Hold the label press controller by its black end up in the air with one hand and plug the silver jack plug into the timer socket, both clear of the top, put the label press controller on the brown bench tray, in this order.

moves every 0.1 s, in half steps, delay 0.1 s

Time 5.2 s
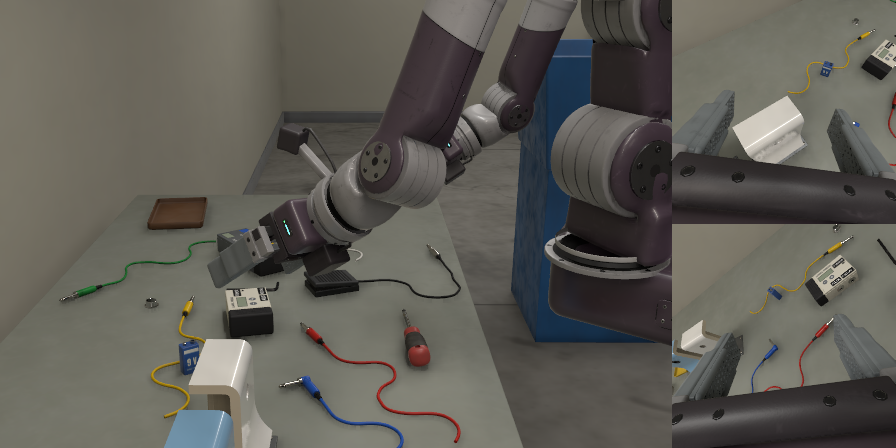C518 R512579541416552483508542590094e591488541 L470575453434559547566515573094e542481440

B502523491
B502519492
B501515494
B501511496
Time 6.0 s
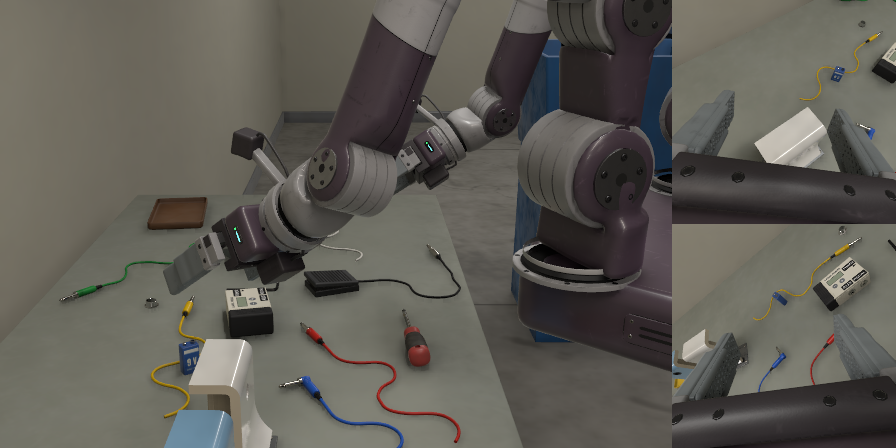C518 R506579536416552486511542590094e584488532 L461575449436559549569515571094e531481432

hold
hold
hold
Re507504496 Le499500498
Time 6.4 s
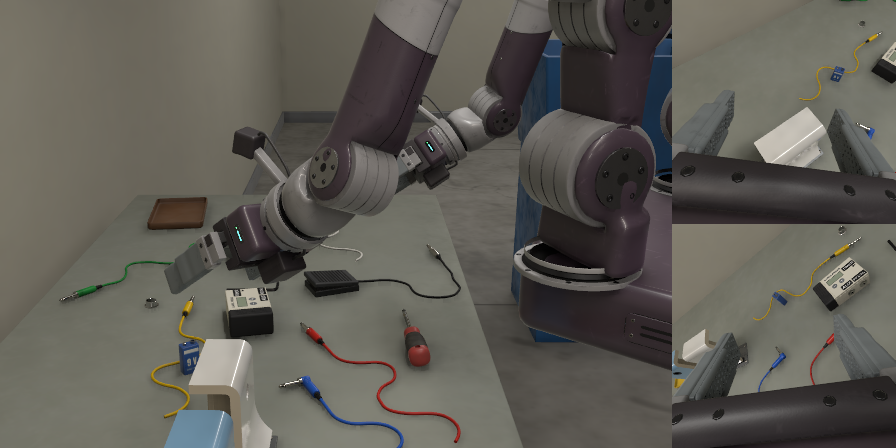C518 R506579536416552486511542590094e584488532 L461575449436559549569515571094e531481432

hold
hold
R512504528500510496466 L502502526500504500500
R524510555502518490500 L502508555501510497500
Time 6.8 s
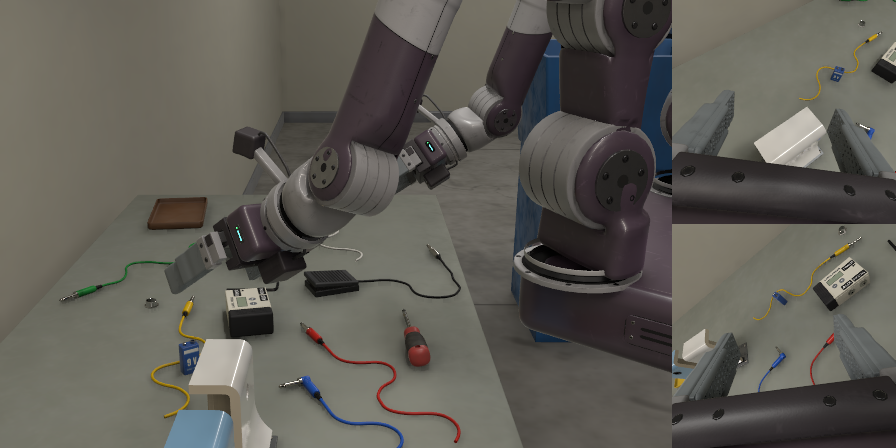C518 R506579537416553487512542590094e585488531 L462575450436559549569515571094e531481432

R533514577503526487500 L502510578500514496500
R538518591502530486500 L502514591500516496500
R542520598503534485500 L501514598503518496500
R542520600505536484500 L502514600503518496500
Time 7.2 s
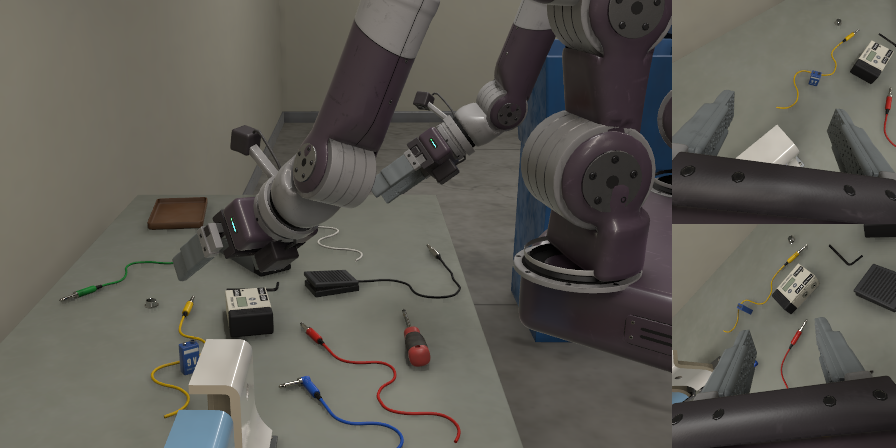C518 R513583554420561504534539586060e587487535 L461578468444561556577513563094e528482438

R544520599502536483500 L502516600503518496500
R546520598502534483500 L502514600503518496500
R546520598504534482500 L502514600502520495500
R547518600504536482500 L502514600502520495500
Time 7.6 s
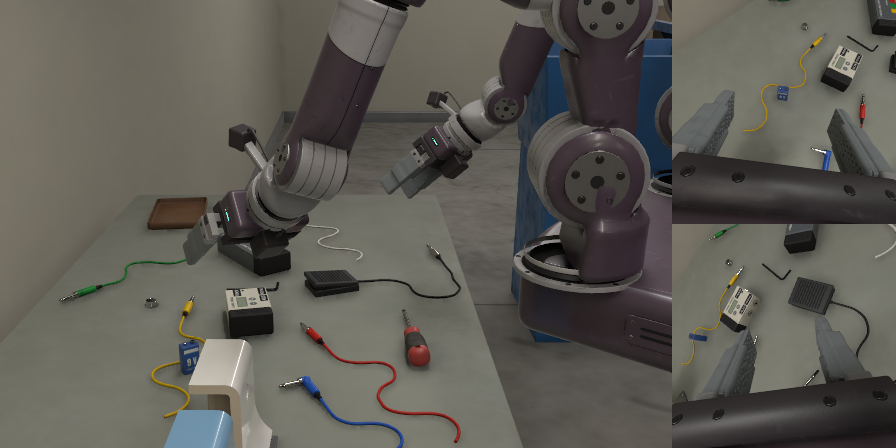C518 R522588575432569524558532575060e590488539 L461582490454562563585509552094e522486447

R547518600504536482500 L502516600503518496500
R548518597504536482500 L502514600503518496500
R547516595504536482500 L503514597503518496500
R546516593504534482500 L501514594503518496500
